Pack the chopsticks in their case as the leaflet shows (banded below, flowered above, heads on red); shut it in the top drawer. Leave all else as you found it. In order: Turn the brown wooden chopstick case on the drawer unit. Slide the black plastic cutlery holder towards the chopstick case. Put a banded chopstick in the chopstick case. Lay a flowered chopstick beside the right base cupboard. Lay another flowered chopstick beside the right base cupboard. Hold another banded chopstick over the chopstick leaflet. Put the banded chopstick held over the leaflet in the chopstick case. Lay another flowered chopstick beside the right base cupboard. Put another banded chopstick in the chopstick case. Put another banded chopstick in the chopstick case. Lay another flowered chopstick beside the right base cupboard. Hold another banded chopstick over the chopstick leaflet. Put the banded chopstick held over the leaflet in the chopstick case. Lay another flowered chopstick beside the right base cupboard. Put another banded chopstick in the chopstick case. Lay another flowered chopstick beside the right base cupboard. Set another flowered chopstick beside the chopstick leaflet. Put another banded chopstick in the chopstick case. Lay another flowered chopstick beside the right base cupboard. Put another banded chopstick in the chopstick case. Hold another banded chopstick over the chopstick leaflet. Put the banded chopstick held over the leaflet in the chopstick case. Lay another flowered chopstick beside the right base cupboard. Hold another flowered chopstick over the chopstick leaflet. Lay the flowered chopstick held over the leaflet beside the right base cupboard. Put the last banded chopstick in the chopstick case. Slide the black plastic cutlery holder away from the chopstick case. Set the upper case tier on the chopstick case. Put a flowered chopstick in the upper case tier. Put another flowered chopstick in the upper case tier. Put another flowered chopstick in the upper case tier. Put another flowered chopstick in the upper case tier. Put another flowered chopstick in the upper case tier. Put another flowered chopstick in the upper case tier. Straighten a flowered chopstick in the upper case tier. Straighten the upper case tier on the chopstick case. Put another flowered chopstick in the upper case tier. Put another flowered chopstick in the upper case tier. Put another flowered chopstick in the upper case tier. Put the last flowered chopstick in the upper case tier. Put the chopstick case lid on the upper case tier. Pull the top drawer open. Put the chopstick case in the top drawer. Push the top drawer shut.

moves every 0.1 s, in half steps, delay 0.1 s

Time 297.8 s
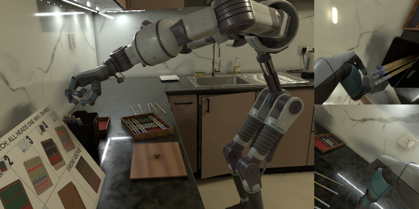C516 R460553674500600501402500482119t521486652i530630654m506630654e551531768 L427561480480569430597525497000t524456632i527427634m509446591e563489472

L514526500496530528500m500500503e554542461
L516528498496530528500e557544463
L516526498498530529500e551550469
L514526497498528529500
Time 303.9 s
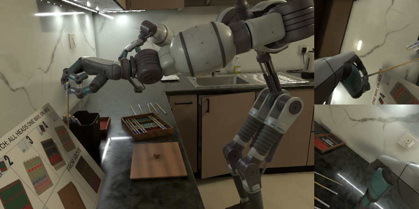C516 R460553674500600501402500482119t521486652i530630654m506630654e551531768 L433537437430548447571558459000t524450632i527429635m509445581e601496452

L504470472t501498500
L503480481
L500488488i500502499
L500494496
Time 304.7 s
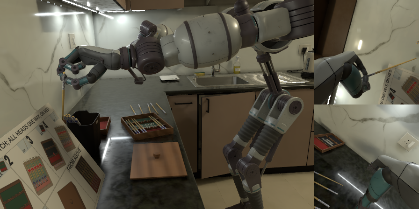C516 R460553674500600501402500482119t521486652i530630654m506630654e551531768 L434529430430548447571558459000t525450633i527430635m509445581e603494452

L505490544511502502500
L510480588521504501500
L515476610527504503500e516466498
L515480610528504501500e507466500
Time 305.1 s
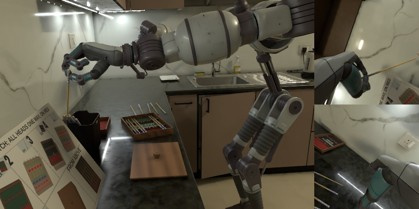C516 R460553674500600501402501482119t521486652i530630654m506630654e551531768 L436527441429552453569562463000t525450633i527430635m509445581e605492451

L515490610527502499500
L513494609528502497500
L511500607528502497500
L511504607527502496500e488484504
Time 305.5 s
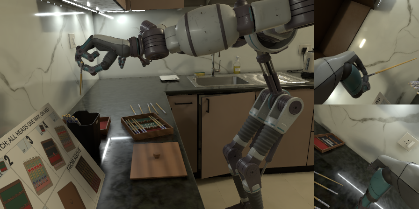C516 R460553674500600501402500482119t521486652i530630654m506630654e551531768 L439525464428560465569568476000t525450633i527430635m509445581e606487452

Re502494501 L512508610527502496500e484478506
L512510610528502494500
L514524607525500490500
L510520606525500490500e468484513
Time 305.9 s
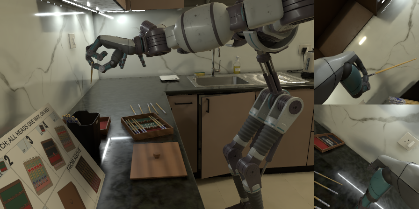C516 R460553674501600501402501482119t521486652i530630654m506630654e551530768 L442528487430569478572569488000t525450633i527430635m509445581e603484453

L511528605525500487500
L511532605525498487500
L512536603523498486500e455492518
L510540602520498487500e452490519
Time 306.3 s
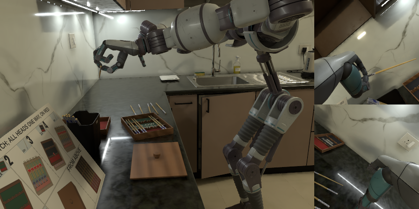C516 R460553674500600501402501482119t521486652i530630654m506630654e551530768 L445534510437577491577564501000t525450633i527430635m509445581e596481455

L510542599520498487500e447492523
L508544598520498484500e443496525
L509552596518498483500e442498527
L510556595518498483500e441504529
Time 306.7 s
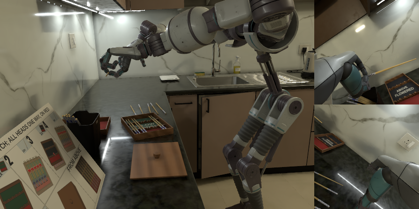C516 R460553674500600501402500482119t521486652i530630654m506630654e551531768 L447544531445584501583555511000t525450633i527430635m509445581e585480460

L510558595518498483500e439506532
L510560592516498482500e436506537
L508560591515498481500e432510542
L507564588512498482500e435510541
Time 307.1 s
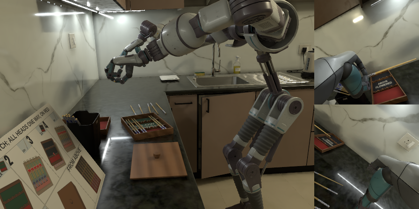C516 R460553674500600501402500482119t521486652i530630654m506630654e551531768 L450556551455589511589542518000t525450633i527430635m509445581e572481467

L508568586512498482500e436514544
L508568586512498482500e437516545
L508572584510498480500e437526550
L506572583510498480500e437528552
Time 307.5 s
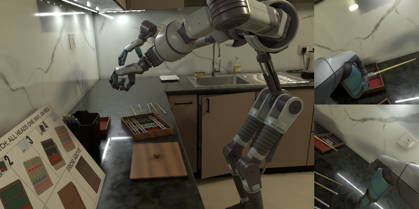C516 R460553674500600501402501482119t521486652i530630654m506630654e551530768 L452570569468593518593528523000t525450633i527430635m509445581e559484476

L506572583510498480500e438528555
L510580580508498481500e440534556
L507576581508498481500e445536560
L507576578508498481500e447536563
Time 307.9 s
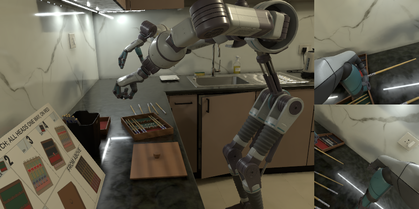C516 R460553674500600501402501482119t521486652i530630654m506630654e551531768 L454586586480595524596513526000t525450633i527430635m509445581e546491487

L508580576505500482500e450540563
L509586570505500482500e454548561
L502578549503500488500e469548544
L500574522e483546527
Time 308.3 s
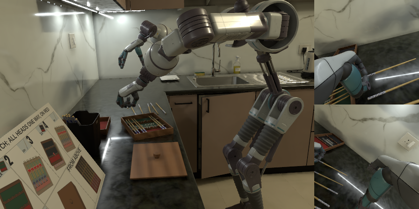C516 R460553674500600501402501482119t521486652i530630654m506630654e551531768 L456603602493596528596499527000t525450633i527430635m509445581e535499500

L502556504e494538513
L503536499e498526506
L500518500
L503518499
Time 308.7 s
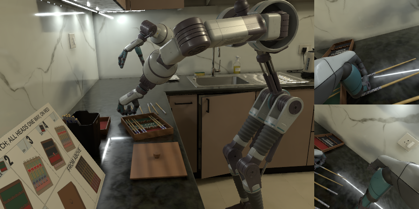C516 R460552674500600501402500482119t521486652i530630654m506630654e551530768 L456613603494596528596498527000t525450633i527430635m509445581e533507504

L500508500
hold
hold
hold
Li500502499
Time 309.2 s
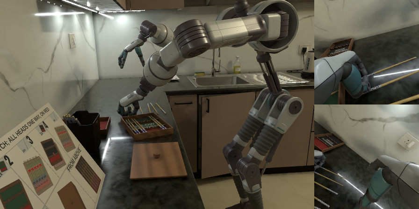C516 R460553674500600501402500482119t521486652i530630654m506630654e551530768 L456615603494596528596498527000t525450633i527430635m509445581e533509504

Lt499500500i500501500
Lt500501500i500499500
hold
Lt500502500i500498500
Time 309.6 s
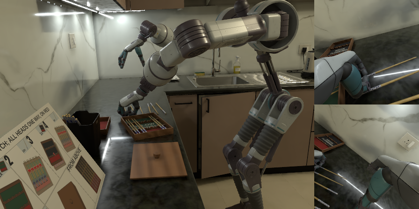C516 R460553674500600501402500482119t521486652i530630654m506630654e551530768 L456615603494596528596498527000t524450633i527429635m509445581e533509504

Lt500502500i500498500
Lt500507500i499495500m500501504
Li500497500m500500507
Lm500501509
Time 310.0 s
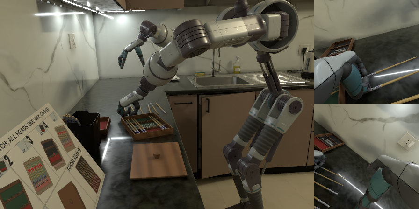C516 R460553674500600501402500482119t521486652i530630654m506630654e551530768 L456615603494596528596498527000t525455633i527426635m509445583e533509504

hold
L500492500
L499478497
L499460497m500500502e503470492
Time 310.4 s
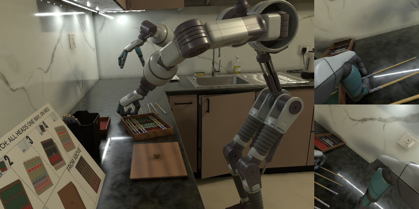C516 R460553674500600501402500482119t521486652i530630654m506630654e551530768 L456614603494596528596498527002t525458633i527425635m509446590e533508504

L500446496e504458491
L495438478496500502500e509450482
L492440447487502506500e518448471
L488446423481504507500e526446464
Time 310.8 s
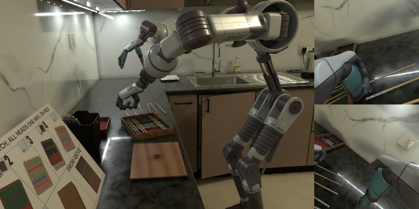C516 R460553674500600501402500482119t521486652i530630654m506630654e551531768 L455603600493596526596500527002t525458633i527425635m509446592e534501502

L486446412480506509500m500500501e531444463
L486450408480506509500e534446462
L485448409478506507500e534446465
L487452410477504506500e533452467
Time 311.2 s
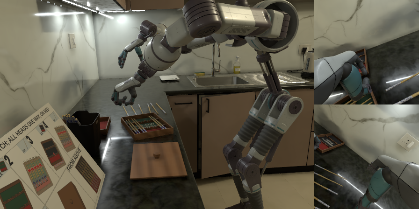C516 R460553674500600501402500482119t521486652i530630654m506630654e551530768 L452592581487598512597510522002t525458633i527425635m509446593e541490494

L485450409477504506500e535452468
L487452410477504506500e541474460
L485450409477502506500e543492456
L486454408478502505500e542486461
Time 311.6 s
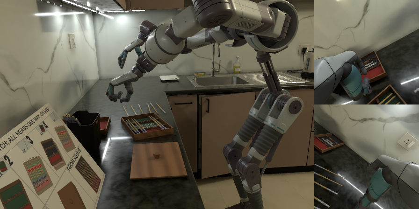C516 R460553674500600501402500482119t521486652i530630654m506630654e551530768 L449582562482598497597518517002t525458633i527425635m509446593e548482487

Re498504499 L484454406478502505500e538478467
L483450408478502505500e539494466
L488460409476502504500
L484452406476502504500
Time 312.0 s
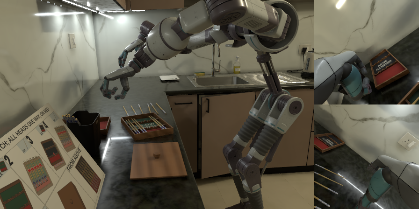C516 R460553674500600501402501482119t521486652i530630654m506630654e551531768 L446572542479596482596523512002t525458633i527425635m509446593e557480479

L484456406477502502500
L486460408477500502500e533502474
L484458406477500502500e533506474
L484460406477500502500e530496479
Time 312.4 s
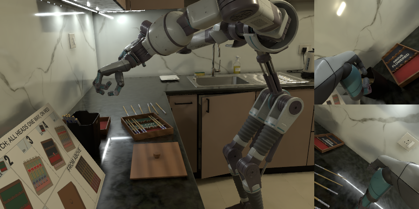C516 R460553674500600501402500482119t521486652i530630654m506630654e551531768 L443563522477591467596527507002t525458633i527425635m509446593e564478473

L483458405477500502500e526482486
L487466406477498499500e523498484
L484458406477498499500e525508480
L485462405477498499500
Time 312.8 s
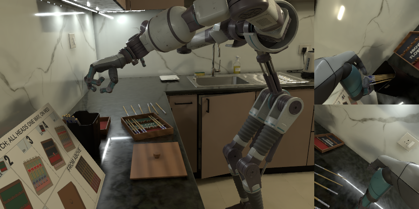C516 R460553674500600501402500482119t521486652i530630654m506630654e551531768 L439554501477585452596528503002t525458633i527425635m509446593e570477469

L482460403477498499500
L484464404478498498500e512486496
L483464405478498498500e509490497
L484466414479498499500e508508491
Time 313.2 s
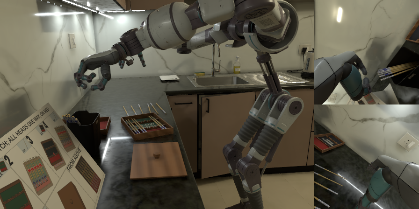C516 R460552674500600501402500482119t521486652i530630654m506630654e551531768 L436546480478576439596526499002t525458633i527425635m509446593e574477467

L488476426482498498500e505516492
L490480441487498499500e503508495
L493486460489498498500
L496490473
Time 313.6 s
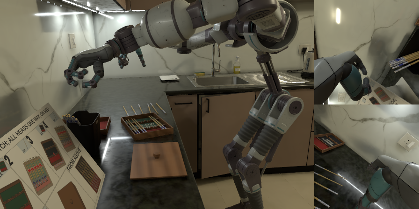C516 R460553674500600501402500482119t521486652i530630654m506630654e551531768 L434540466481570431597525498002t525458633i527425635m509446593e575478465

L497494486496500500500
L498496492
hold
hold
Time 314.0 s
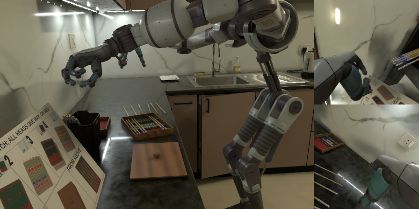C516 R460553674500600501402500482119t521486652i530630654m506630654e551531768 L433539463481568429597524497002t525458633i527425635m509446593e575478465

hold
L489522521503492492500
L478544545503484485500
L468556560503480481500e413500560
L467554558503480481500e415502564
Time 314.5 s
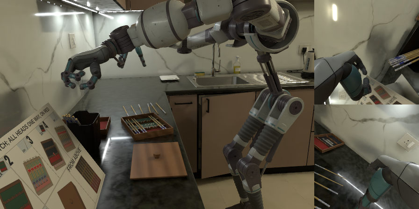C516 R460552674500600501402500482119t521486652i530630654m506630654e551531768 L432543466488570429598519503002t525458633i527425635m509446593e569479469

L475544550504484483500e426504559
L482534539501488487500e443512547
L490528527502490489500e461512534
L491518518502492494500
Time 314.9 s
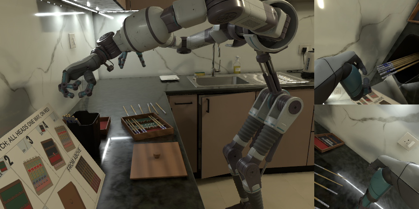C516 R460553674501600501402501482119t521486652i530630654m506630654e551531768 L427553477505571430599507514002t525458633i527425635m509446593e554480481

L493510510502496497500
L495508508501498498500
hold
hold
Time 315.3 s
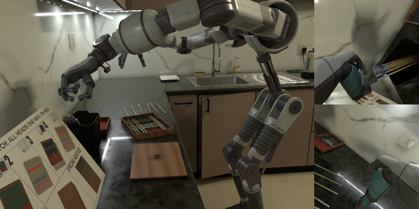C516 R460553674500600501402500482119t521486652i530630654m506630654e551531768 L426556480510572431598504518002t525458633i527425635m509446593e550481485

hold
hold
L504510500499512509500t500499500i500502500
L509518501499524521500t500498499i500502499m500500499
